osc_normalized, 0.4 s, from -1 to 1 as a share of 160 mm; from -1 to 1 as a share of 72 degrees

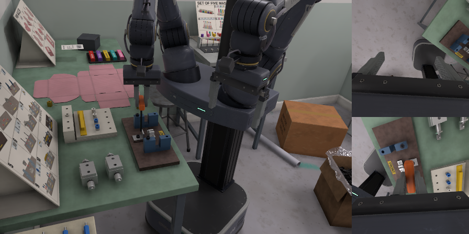R 429 -6 176, 0 0 -100, 77 -63 0, 17. L 433 318 287, 0 0 -100, 0 -100 0, 110. Base. Camera 995 594 633, -67 -53 -52, -66 75 7

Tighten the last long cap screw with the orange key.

[0.025, 0.079, 0.044, -0.001, -0.004, 0.623, 0.99, 0.000, 0.000, 0.000, 0.000, 0.000, 0.000, -1.00, 0.000, 0.000, 0.000]
